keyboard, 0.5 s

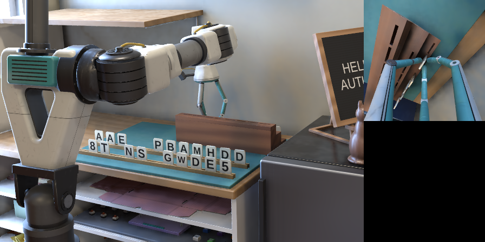R 73 559 1978, 6 100 -8, 55 3 84, 16, tips 0 -14 199, 12 7 199, -13 7 199. Base. Camera 615, -1 27 96, 100 5 0

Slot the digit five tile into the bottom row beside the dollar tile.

> d1 r29 s3 z4 thumb 0 -2 1 index 2 1 0 middle -2 1 0
